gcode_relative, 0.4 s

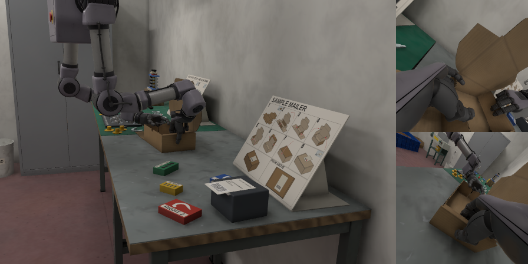R 367 -121 52, 1 14 -99, 0 99 14, 21, tips 15 34 124, 23 70 125, 5 70 125, -11 40 65, -27 38 59. L 384 107 69, -2 -99 -17, -100 1 9, 38, tips 17 -10 125, 24 -84 125, 5 -44 74, -11 -40 66, -27 -38 59. Base. Camera -215 -1432 420, 45 86 -23, 89 -46 3

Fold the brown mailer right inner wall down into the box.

T1 G91 G1 X0.5 Y-0.2 Z-0.6 A2.7 B-0.1 C-0.3 S0.0
T1 M100 (thumb) 3.8 29.8 -14.8
T1 M100 (index) -0.9 -16.5 -4.2
T1 M100 (middle) 0.0 -17.2 -5.9
T1 M100 (ring) 0.0 0.1 -2.8
T1 M100 (little) 0.4 -0.5 -1.8
T2 G91 G1 X0.0 Y0.0 Z0.0 A0.0 B0.0 C0.0 S36.2
